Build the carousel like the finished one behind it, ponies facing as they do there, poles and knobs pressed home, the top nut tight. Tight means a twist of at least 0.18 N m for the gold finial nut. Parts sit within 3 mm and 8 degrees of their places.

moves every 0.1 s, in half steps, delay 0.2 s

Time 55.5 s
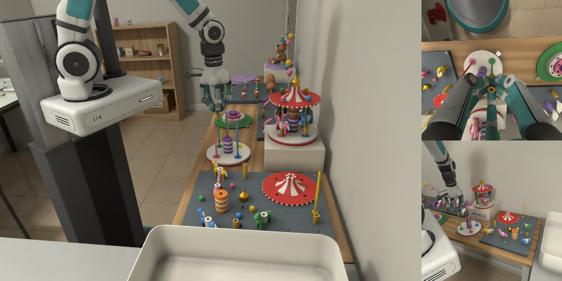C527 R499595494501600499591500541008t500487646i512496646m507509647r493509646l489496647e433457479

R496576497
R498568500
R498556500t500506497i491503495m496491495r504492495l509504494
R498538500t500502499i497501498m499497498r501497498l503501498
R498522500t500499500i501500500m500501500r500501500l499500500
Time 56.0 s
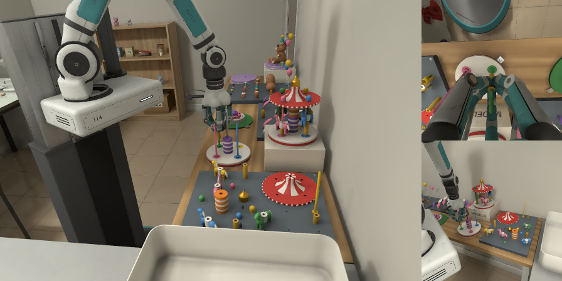C527 R498615494500600499591500541008t500487646i512496646m507509647r493509646l489496647e448466483

R498510500m500501500
Rt500499500i501500500m500501500r500501500l499500500
Rt500499500i501500500m501501500r499500500
Rt500497500i503499500m502502500r498502500l497499500
Rt500496500i503499500m503503500r497503500l496499500
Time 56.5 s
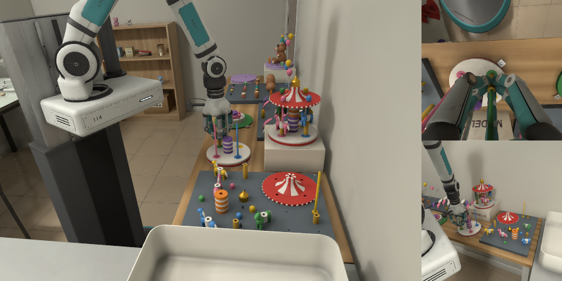C527 R498620494501600499591500541012t500485646i514495647m508511647r492511647l487496647e450467483

Rt500498500m502502500l497499500
R498496500i502500500m502503500r498503500l497499500
R498482500
R498464498i501500500
R498436498i501500500
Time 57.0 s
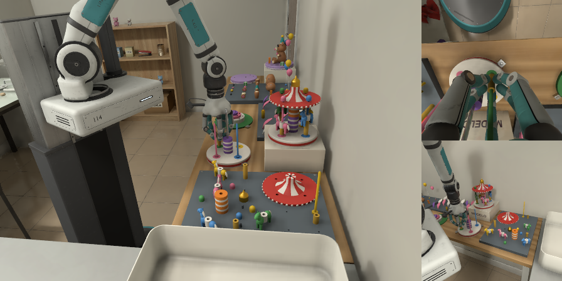C527 R499619494501600499591500541020t500482646i517494647m511514647r489514647l483495647e449467483

R496410499
R496390497
R499384494
R507384479
R514392462t500499500i501500500m500501500
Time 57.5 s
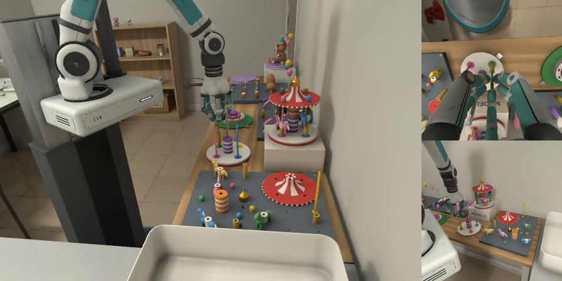C527 R498595494501600499591499541021t500482646i517494647m511515647r489515647l482494647e431457478

R523422433
R531456408
R535498394t500499500
R537528394500500500500
R534556400
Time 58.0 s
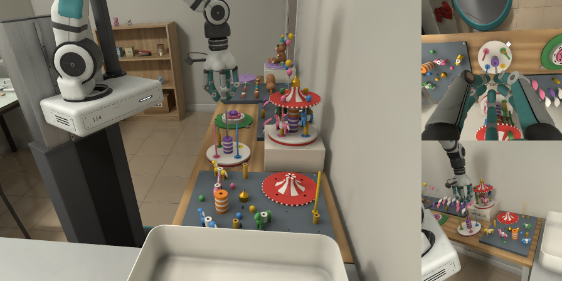C527 R505578475501600499591499541022t500481646i518494647m511516647r489515647l482494647e423454472

R530572410500500500500
R525584419
R524590425
R521588430
R518580438
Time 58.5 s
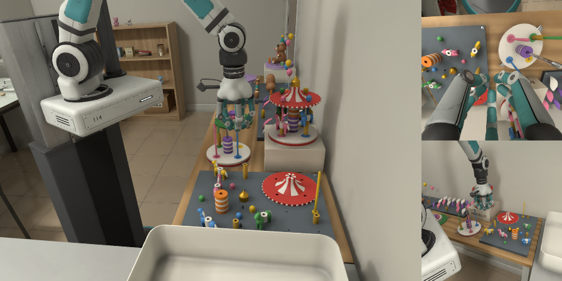C527 R513597452500600500591500541022t500481646i518494647m511516647r489515647l482494647e442462463

R513558455500500500500
R506536473
R502516488
hold
hold
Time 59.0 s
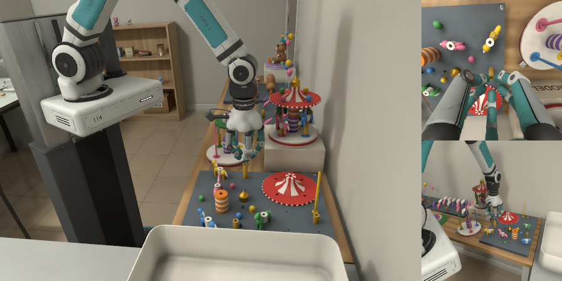C527 R517611441500600501591500541022t500480646i518494647m511516647r489515647l482494647e453470457

hold
R498510502
R498524502498498498500
R498536502
R496538499t500501500i498500500m499498500r501498500l502501500
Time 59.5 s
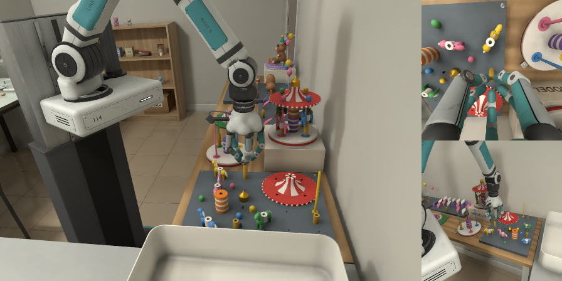C527 R517614441500600500591500542022t500480646i518494647m511516647r489515647l482494647e455471457

R498532500500500500500t500505500i495501500m497495500r503496500l505502500
R498520500
R498508500t500505501i495502500m496495500r503495500l506502500
Rt500505500i495502499m496495499r503495499l506502499
Rt500505500i495502500m496495500r504495500l506502500
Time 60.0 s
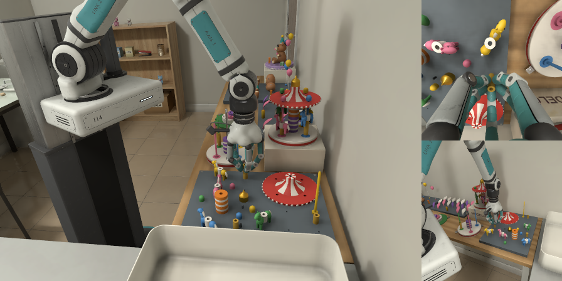C527 R517621441500600500591500542013t500485647i514495647m509512647r492512647l486496647e459475456

Rt500502498i497501498m498497498r502497498l503501498
Rt500505497i493502496m495493495r505493495l508502495
R498494500t500508494i488504492m492490491r508489491l512504491
R498484500t500509495i487505492m492489492l513504492
R496478499
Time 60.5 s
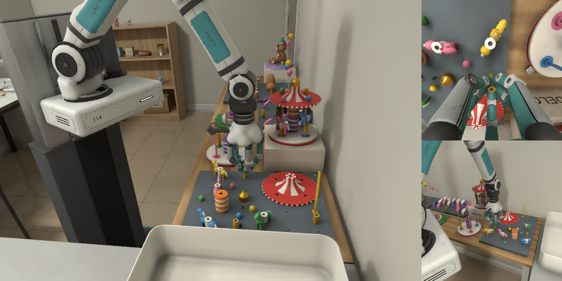C527 R517621441500600500591500542009t500487647i512495647m507509647r493510647l488496647e459475456

R496476501
R498472500
R498462500
R498446500
R495428507500498500500
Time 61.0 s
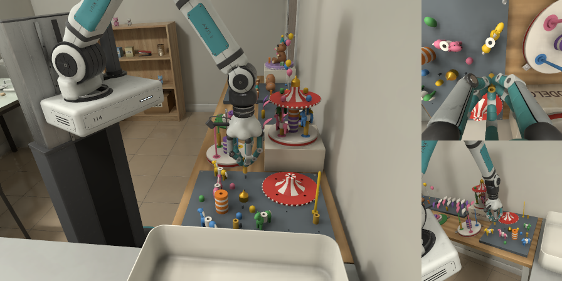C527 R517614441501600500591500542008t500487646i512496647m507509647r493510647l489497647e455471457

R493414529500490500500
R492408553500480500500
R490414575500470500500
R488426587500466502500
R490450594502464502500
